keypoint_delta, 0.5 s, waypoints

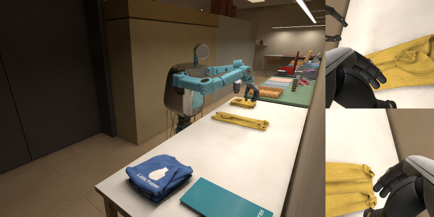R 611 401 1270, -14 99 -2, 97 14 18, 33, tips 15 23 124, 21 71 126, 4 71 125. L 599 401 1523, 1 98 21, 7 -21 97, 34, tips 15 -22 125, 21 -71 126, 4 -71 125. Base. Camera 1413, 0 34 94, 100 1 0

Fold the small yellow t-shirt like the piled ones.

R539570464517508522528498491t500498500i500501500m500502500 L631567407473513465515497458t500501500i500499500m500499501 B500500500
